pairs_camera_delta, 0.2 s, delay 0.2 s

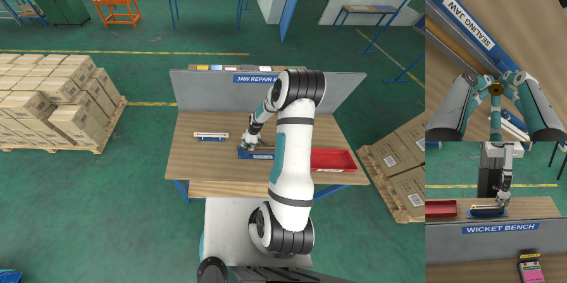R 233 26 1003, 0 56 83, -99 -13 9, 23, tips 0 -19 146, 18 -6 146, 11 16 146, -12 16 147, -18 -6 146. Base. Camera 944, 0 -56 -83

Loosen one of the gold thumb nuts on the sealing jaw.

position x=+0 y=-1 z=-1 rotation rx=-0.1 ry=-27.6 rz=-40.8 grip=-15 thumb thumb_x=+0 thumb_y=+15 thumb_z=-8 index index_x=-19 index_y=+7 index_z=-12 middle middle_x=-14 middle_y=-17 middle_z=-13 ring ring_x=+16 ring_y=-18 ring_z=-13 little little_x=+20 little_y=+6 little_z=-12 | base forward=+0 left=+0 turn_left=+0.0
